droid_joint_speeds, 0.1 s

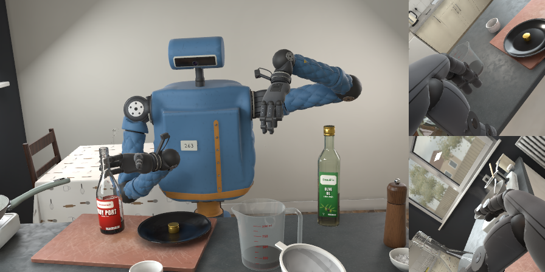R joints 22 12 -41 128 -75 -95 141, 497 -231 1078, 99 -14 9, -14 -99 3, 96, tips 17 -13 122, 29 105 124, 6 107 124, -18 107 121. L joints 119 65 -78 124 93 -84 42, 439 240 1169, 0 0 -100, -94 34 0, 62, tips 16 -7 124, 27 -86 125, 6 -86 125, -13 -40 67. Torso joints 331. Camera 1842 123 1484, -97 -6 -23, -5 100 -6

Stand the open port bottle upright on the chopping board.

done
